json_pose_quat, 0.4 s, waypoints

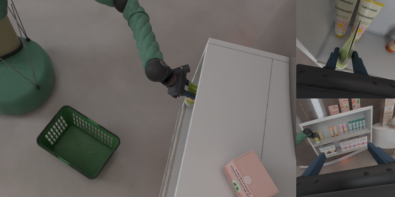R 674 -200 1098, 78 62 -11, 62 -78 2, 110. L 961 646 939, 52 61 -60, 76 -65 0, 34. Camera 1340 109 2193, -32 26 -91, 51 86 6
{"right": {"position": [0.674, -0.200, 1.098], "rotation": [0.214, -0.702, -0.250, -0.632], "gripper": 0.110}, "left": {"position": [0.961, 0.646, 0.939], "rotation": [0.187, -0.812, -0.376, -0.405], "gripper": 0.034}}

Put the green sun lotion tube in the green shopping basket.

{"right": {"rotation": [0.214, -0.701, -0.250, -0.633]}, "left": {"position": [0.883, 0.555, 0.921], "rotation": [0.184, -0.814, -0.370, -0.408], "gripper": 0.006}}
